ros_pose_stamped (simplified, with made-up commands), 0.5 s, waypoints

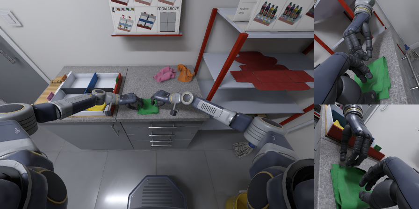R 559 13 59, 20 36 -91, 43 80 41, 5, tips 15 37 125, 24 57 126, 6 56 125, -10 40 66, -22 39 60. L 545 117 43, 11 -42 -90, -23 87 -44, 22, tips 15 -28 124, 23 -65 125, 6 -66 125, -10 -40 66, -22 -39 59. Base. Head 0 52. Camera 110 1 634, 61 0 -79, 0 -100 0
right_pose: {position: {x: 0.5593, y: 0.0131, z: 0.0586}, orientation: {x: 0.237, y: 0.948, z: 0.205, w: 0.053}}
right_gripper: {position: 0.0049}
right_thumb: {thumb_x: 0.0147, thumb_y: 0.0369, thumb_z: 0.1246}
right_index: {index_x: 0.0239, index_y: 0.0572, index_z: 0.1255}
right_middle: {middle_x: 0.0063, middle_y: 0.0565, middle_z: 0.1251}
right_ring: {ring_x: -0.0097, ring_y: 0.0402, ring_z: 0.0659}
right_little: {little_x: -0.0215, little_y: 0.0391, little_z: 0.0597}
left_pose: {position: {x: 0.5452, y: 0.1172, z: 0.0430}, orientation: {x: -0.124, y: 0.966, z: -0.223, w: 0.029}}
left_gripper: {position: 0.0223}
left_thumb: {thumb_x: 0.0150, thumb_y: -0.0283, thumb_z: 0.1242}
left_index: {index_x: 0.0235, index_y: -0.0655, index_z: 0.1253}
left_middle: {middle_x: 0.0061, middle_y: -0.0655, middle_z: 0.1252}
left_ring: {ring_x: -0.0100, ring_y: -0.0405, ring_z: 0.0656}
left_little: {little_x: -0.0216, little_y: -0.0388, little_z: 0.0592}
base: {forward: 0.0000, left: 0.0000, turn_left: 0.000}
head: {pan: 0.000, tilt: 0.908}

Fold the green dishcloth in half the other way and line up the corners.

right_pose: {position: {x: 0.5612, y: 0.0253, z: 0.0341}, orientation: {x: 0.237, y: 0.947, z: 0.210, w: 0.052}}
right_gripper: {position: 0.0053}
right_thumb: {thumb_x: 0.0148, thumb_y: 0.0366, thumb_z: 0.1247}
right_index: {index_x: 0.0239, index_y: 0.0571, index_z: 0.1255}
right_middle: {middle_x: 0.0063, middle_y: 0.0566, middle_z: 0.1252}
right_ring: {ring_x: -0.0097, ring_y: 0.0402, ring_z: 0.0660}
right_little: {little_x: -0.0212, little_y: 0.0392, little_z: 0.0592}
left_pose: {position: {x: 0.5322, y: 0.1144, z: 0.0282}, orientation: {x: -0.149, y: 0.949, z: -0.276, w: 0.041}}
left_gripper: {position: 0.0231}
left_thumb: {thumb_x: 0.0150, thumb_y: -0.0276, thumb_z: 0.1242}
left_index: {index_x: 0.0235, index_y: -0.0659, index_z: 0.1253}
left_middle: {middle_x: 0.0061, middle_y: -0.0660, middle_z: 0.1252}
left_ring: {ring_x: -0.0100, ring_y: -0.0400, ring_z: 0.0658}
left_little: {little_x: -0.0214, little_y: -0.0387, little_z: 0.0591}
base: {forward: -0.0002, left: 0.0000, turn_left: 0.000}
